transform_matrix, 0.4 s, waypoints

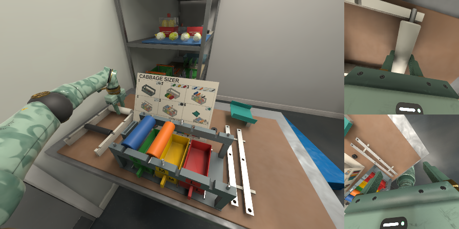R 453 -331 313, 0 0 -100, -50 -87 0, 110. L 625 493 45, 0 0 -100, 100 -1 0, 37. Base. Head 18 39. Camera 193 27 460, 74 24 -63, 31 -95 0
right matrix: 0.866 -0.500 -0.003 0.453 -0.500 -0.866 0.004 -0.331 -0.004 -0.002 -1.000 0.313; gripper: 0.110
left matrix: 0.009 1.000 0.000 0.625 1.000 -0.009 0.003 0.493 0.003 0.000 -1.000 0.045; gripper: 0.037
base: 0.000 0.000 0.000
head: 0.315 0.679

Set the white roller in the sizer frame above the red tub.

right matrix: 0.866 -0.500 -0.002 0.453 -0.500 -0.866 0.004 -0.331 -0.004 -0.002 -1.000 0.313
left matrix: 0.010 1.000 0.003 0.584 1.000 -0.010 0.003 0.481 0.003 0.003 -1.000 0.178; gripper: 0.027
